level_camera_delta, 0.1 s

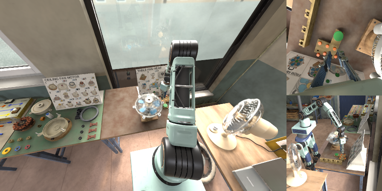R 196 704 598, 0 100 -1, -67 -1 -74, 25. Base. Camera 789, 0 75 66, 100 0 0

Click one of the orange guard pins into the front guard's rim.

R500512500501500500500 B500500500
